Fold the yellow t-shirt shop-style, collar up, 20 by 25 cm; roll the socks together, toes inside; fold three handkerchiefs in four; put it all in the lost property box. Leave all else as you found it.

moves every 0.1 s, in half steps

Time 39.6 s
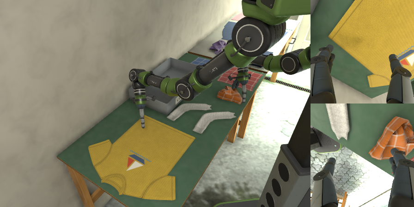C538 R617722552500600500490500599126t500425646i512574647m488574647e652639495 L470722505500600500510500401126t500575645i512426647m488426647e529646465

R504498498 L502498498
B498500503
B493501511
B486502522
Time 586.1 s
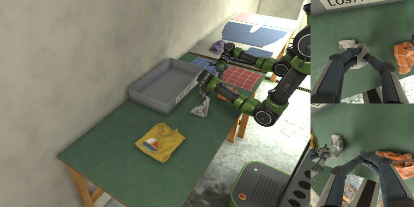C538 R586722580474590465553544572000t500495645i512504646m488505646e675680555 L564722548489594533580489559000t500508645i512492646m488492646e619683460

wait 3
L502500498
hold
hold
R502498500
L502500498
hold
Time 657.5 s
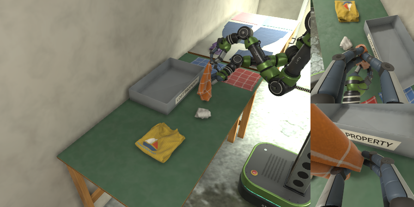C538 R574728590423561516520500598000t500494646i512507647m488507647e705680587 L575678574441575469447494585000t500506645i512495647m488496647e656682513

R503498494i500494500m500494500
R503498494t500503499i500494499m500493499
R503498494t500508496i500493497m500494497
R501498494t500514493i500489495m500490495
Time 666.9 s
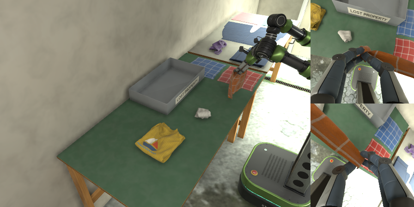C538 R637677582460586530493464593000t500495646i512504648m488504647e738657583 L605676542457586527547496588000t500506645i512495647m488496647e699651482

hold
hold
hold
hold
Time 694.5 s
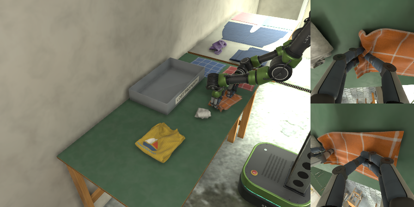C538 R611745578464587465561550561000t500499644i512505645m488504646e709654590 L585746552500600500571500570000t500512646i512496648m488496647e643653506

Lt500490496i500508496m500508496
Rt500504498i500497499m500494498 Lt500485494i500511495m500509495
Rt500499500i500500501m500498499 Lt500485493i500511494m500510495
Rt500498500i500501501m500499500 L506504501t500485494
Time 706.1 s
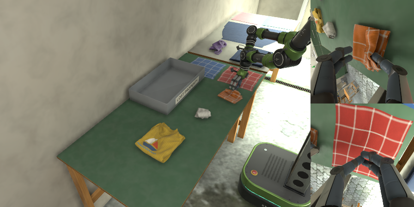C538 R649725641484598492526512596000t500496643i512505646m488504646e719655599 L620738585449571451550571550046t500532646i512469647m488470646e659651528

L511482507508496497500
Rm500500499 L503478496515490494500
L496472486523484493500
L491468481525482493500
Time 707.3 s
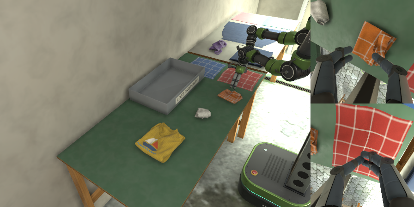C538 R649725641484598492526512596000t500496643i512505646m488504646e719655599 L617729581468589466538545581046t500532646i512469647m488470646e662656506

L488498483520466495500
L488498483520464495500
L488500483520464495500
L486502484521464493500
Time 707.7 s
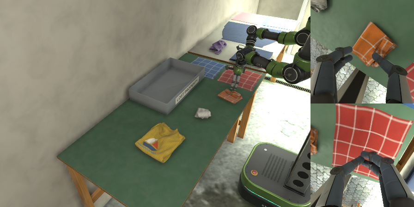C538 R649725641484598492526512596000t500496643i512505646m488504646e719655599 L615728578479594472520532592046t500532646i512469647m488470646e663657502

L486504484521466493500
L486502486519466493500
L486504486519464493500
L486504486519464493500
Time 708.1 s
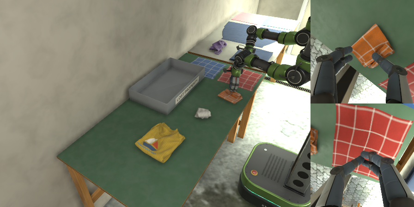C538 R649725641484598492526512596000t500496643i512505646m488504646e719655599 L613729576488597479503521598046t500532646i512469647m488470646e665657498

L484508486521464493500
L486508486521464493500
L484510488521464493500
L484512488520464495500
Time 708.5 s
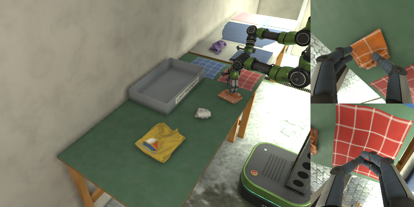C538 R649725641484598492526512596000t500496643i512505646m488504646e719655599 L610731574495599489483510598046t500532646i512469647m488470646e667657495

L484514488520466495500
L487516490520468495500
L491510493514476496500
L496506497508486497500
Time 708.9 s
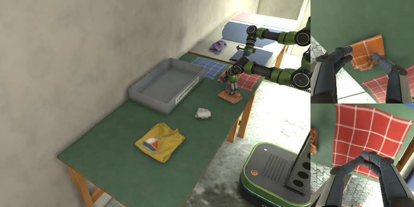C538 R649725641484598492526512596000t500496643i512505646m488504646e719655599 L608733573500600499466501594046t500532646i512469647m488470646e668657493

hold
hold
hold
L502504498500502500500t500504500i500496500m500495500
L504510499t500509500i500491500m500490500
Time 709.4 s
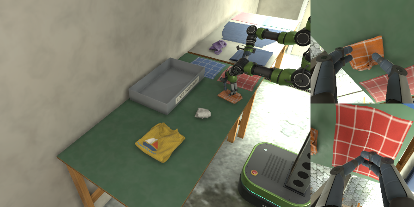C538 R649725641484598492526512596000t500496643i512505646m488504646e719655599 L608734573500600500464500593047t500533646i512469647m488469646e668657493

L504516499500504500500
L504520501m500494500
L502520500500504500500
L502522500500504500500
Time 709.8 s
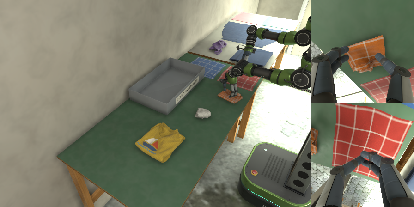C538 R649725641484598492526512596000t500496643i512505646m488504646e719655599 L608737573500600500465500594063t500541646i512461647m488460646e668657493

L502526500
L502530500
L502530500
L502526500
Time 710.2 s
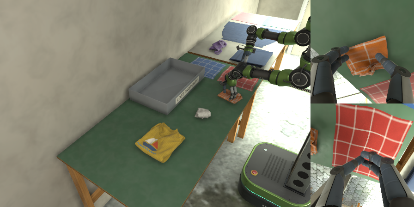C538 R649725641484598492526512596000t500496643i512505646m488504646e719655599 L608741574501600500466500594063t500541646i512460647m488460646e667657495

L504518501500502502500
L506510503
L513502510500504500500
L518500518502504500500
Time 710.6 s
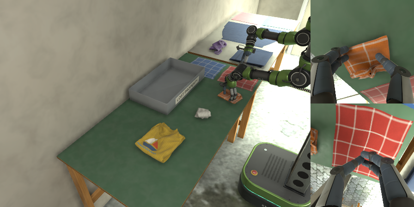C538 R649725641484598492526512596000t500496643i512505646m488504646e719655599 L609744574500600500467500594063t500541646i512460647m488460646e666657495

L523500525
L528500529500504500500
L530498532500504500500
L533498534500504500500
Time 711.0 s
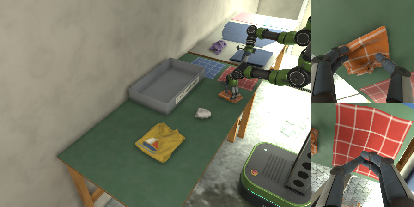C538 R649725641484598492526512596000t500496643i512505646m488504646e719655599 L613744579500600500470500595063t500541646i512460647m488460646e666657496

L530498532500504500500
L530498530500504500500
L530498528500506500500
L530500528502508500500
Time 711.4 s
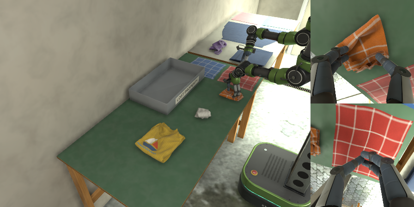C538 R649725641484598492526512596000t500496643i512505646m488504646e719655599 L618744584500600500472500596064t500541646i512460647m488460646e665657498

L530500530502512500500
L532498530502512500500
L532498530500512500500
L532498528500512500500
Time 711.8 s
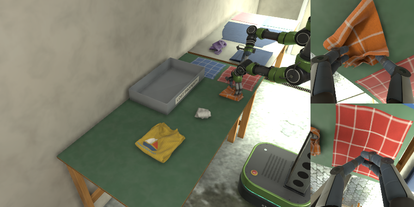C538 R649725641484598492526512596000t500496643i512505646m488504646e719655599 L622744589500600500477500597064t500541646i512460647m488460646e664657500

L530498528500512500500
L528498527500514500500
L523498523500512500500
L521496519500514500500
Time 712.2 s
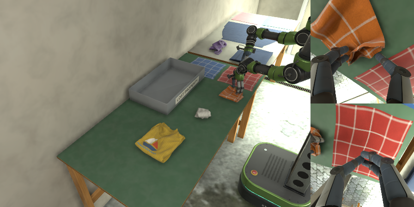C538 R649725641484598492526512596000t500496643i512505646m488504646e719655599 L627744594500600500485500599064t500541646i512460647m488460646e663657503

L514490516502514498500
L510482515502516500500
L502466516502516500500
L498454514500516500500
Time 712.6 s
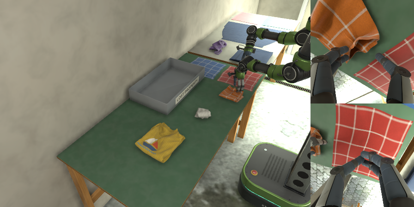C538 R649725641484598492526512596000t500496643i512505646m488504646e719655599 L629741597500600500493500600064t500541646i512460647m488460646e663657504

L494440515500516500500
L492436513500516500500
L493450509
hold
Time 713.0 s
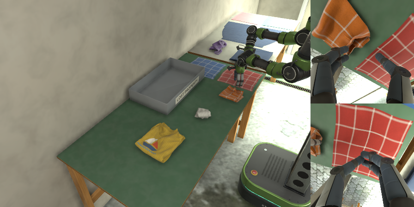C538 R649725641484598492526512596000t500496643i512505646m488504646e719655599 L628732599500600501502499600064t500541646i512460647m488460646e662656504

hold
L500496500
L500498500
hold
hold
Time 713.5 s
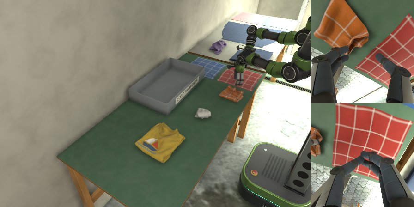C538 R649725641484598492526512596000t500496643i512505646m488504646e719655599 L628731599500600500503500600064t500541646i512460647m488460646e662656505

R501498496502494502500 L489500481504508498500t500496500i500504500m500504500
R501498494502490504500t500496501i500502500m500503501 L477500465508514497500t500495500i500505500m500505500
R498500488504484503500t500490502i500507501m500509502 L470500452510520497500t500495500i500505500
R496500484504484503500t500486502i500510501m500513501 L467500450512522496500t500495500i500505500m500505500
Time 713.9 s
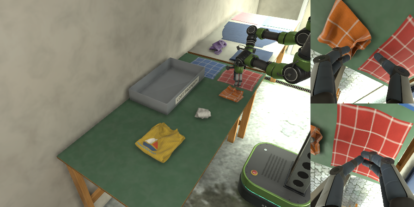C538 R649725640483598492522511597000t500493644i512507646m488507646e719655598 L625731596501600503509497600056t500537646i512464647m488464646e663657502

R493500481504482503500 L467502450512522496500t500495500i500505500m500505500
R493500479505482505500m500506500 L468502454512522496500t500495500i500505500m500505500
R491500475505482505500t500498500 L470502455512522496500t500495500i500505500m500505500
R490500471505482505500 L472502457512524496500t500495500i500505500m500505500
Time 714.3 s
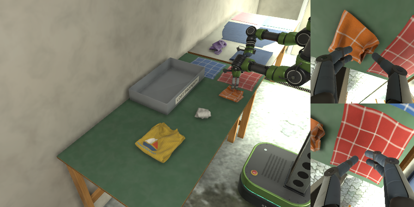C538 R648725637481598493511509599016t500482645i512515647m488516647e719655597 L619731588504599509521490597045t500531646i512469647m488469646e664657499

R486500468504482503500 L475502459512524496500t500495500i500505500m500505500
R485502466504482503500t500501500m500499500 L475502461511524494500t500495500i500505500m500505500
R483502464505482505500 L477504463511522494500t500495500i500505500m500505500
R483502462505484505500 L478504467512522496500t500495500i500505500m500505500
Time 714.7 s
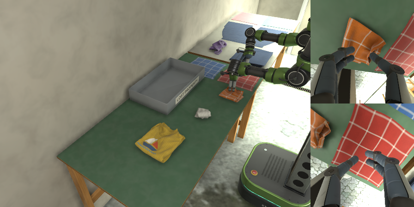C538 R645725632480598494501507600016t500483645i512515647m488516647e719655596 L615732582509598515533483593034t500525646i512475647m488475646e663657498

R480502458505484505500 L480504468512522496500t500495500i500505500m500505500
R480502456505484505500 L482504472512522496500t500495500i500505500m500505500
R480504454505482505500 L484506474512522496500t500495500i500505500m500505500
R480504452505482505500 L487506477512522496500t500495500i500505500m500505500
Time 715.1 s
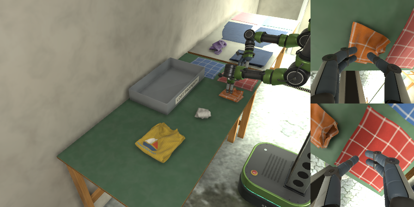C538 R641726625477597495492504600015t500483645i512515647m488515647e719656593 L612733578513597521544476587022t500520646i512481647m488480646e661657499

R478504452504482503500 L488508481512524496500t500495500i500505500m500505500
R477504450504482503500 L490506485511524494500t500495500i500505500m500505500
R475504451505482505500 L493508489511524494500t500495500i500505500m500505500
R475504449503482506500 L497508492511522494500t500495500i500505500m500505500
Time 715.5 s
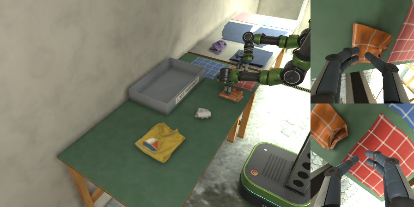C538 R637727618476597495482501598015t500483645i512515647m488515647e719656592 L610734575519595525554469578011t500514646i512486647m488486646e657656501

R472506443505478509500 L498514496510518497500t500495500i500505500m500505500
R469510433506474515500 L500518498507514495500t500495500i500505500m500505500
R461516420509470519500 L500526498507512495500t500495500i500505500m500505500
R458520411507468521500 L502534498505512495500t500496500i500505500m500505500
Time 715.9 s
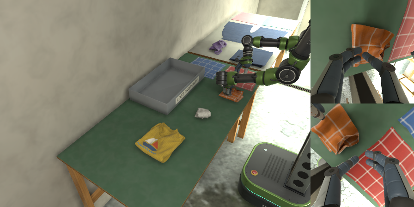C538 R632728608470595495469496595015t500483645i512515647m488515647e719656590 L610737575524593528560464571000t500508646i512492647m488492647e652655504

R454524407507468523500 L502538498505512495500t500498500i500501500m500501500
R454528409507468523500 L502538500505510495500t500495498i500504499m500503499
R460530423509468523500 L500532500505510495500t500491496i500507497m500507497
R470530437509468521500 L500524500505510495500t500487493i500510495m500510495
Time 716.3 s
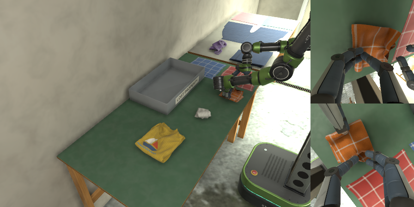C538 R625732595461592493455488588015t500483645i512515647m488515647e717656588 L610743575528592529563460567000t500505645i512494647m488494646e645654508

R480530458506476515500 Lm500509496
R486528474 Li500509496
R492530485 Lt500490495
R495532491
